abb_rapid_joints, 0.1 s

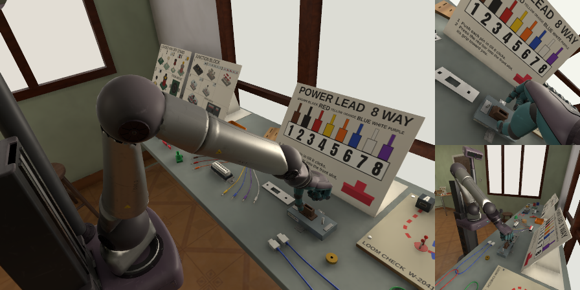R joints 60 26 44 111 -2 16 -27, 523 -133 70, 0 0 -100, 100 7 0, 26, tips 15 18 125, 15 76 126, 6 43 74, -10 40 66, -21 39 60. Torso joints 542. Base. Camera 70 -522 650, 38 75 -53, 85 -52 -12
MoveAbsJ [59.9,25.7,43.6,111.1,-2.1,16.1,-26.9], vmax, fine, tool0;
g_MoveTo 26.5;
Set_thumb [14.9,17.9,124.5];
Set_index [15.0,75.6,125.5];
Set_middle [6.3,43.1,73.6];
Set_ring [-9.9,40.2,66.1];
Set_little [-21.4,38.9,59.6];
Set_torso [542.4];
Set_base [0.0,0.0,0.0];

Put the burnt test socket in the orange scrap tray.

MoveAbsJ [60.0,26.2,43.4,111.1,-2.3,15.8,-27.3], vmax, fine, tool0;
g_MoveTo 26.3;
Set_thumb [14.8,18.2,124.5];
Set_index [15.0,75.9,125.6];
Set_middle [6.3,43.6,73.4];
Set_ring [-9.9,40.2,66.3];
Set_little [-20.7,38.8,59.2];
Set_base [-0.1,-0.1,0.0];
